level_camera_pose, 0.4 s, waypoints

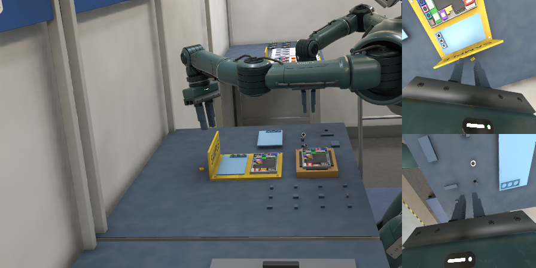R 331 495 1858, 0 100 0, -99 0 16, 16. L -18 450 1608, 12 99 -10, -68 1 -73, 25. Base. Camera 592, -2 29 96, 100 9 0
R583624715500600500401500516016 L495613652512599490432501427025 B500500500

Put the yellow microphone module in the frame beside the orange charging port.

R582624715500600500401500516016 L488628649519598496480500402025
